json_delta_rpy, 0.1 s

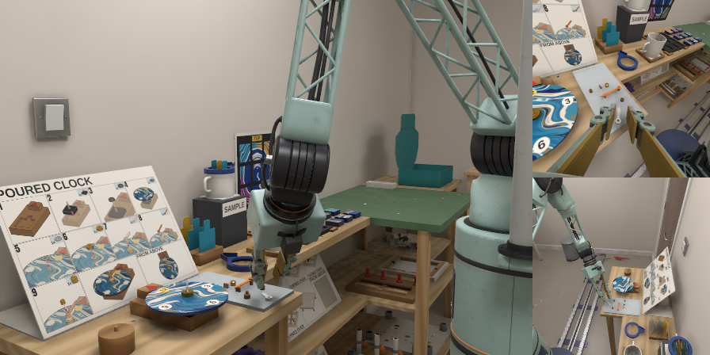R 433 394 864, 46 -46 -76, -65 -75 5, 28. Camera -109 1240 1212, 54 -83 -14, -84 -54 -1

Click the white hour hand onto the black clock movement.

{"arm": {"position": {"x": -1.3, "y": 0.3, "z": -0.7}, "rotation": {"roll": -0.6, "pitch": -1.6, "yaw": 0.9}}}
